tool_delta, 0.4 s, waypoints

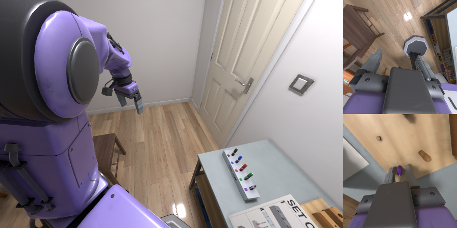R 644 721 -331, 0 100 0, 99 0 -13, 32. L -185 335 412, 0 100 0, 86 0 -51, 94. Base. Camera 758, 0 68 73, 100 0 0

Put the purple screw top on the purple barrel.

R500500500 L500500500 B500500500
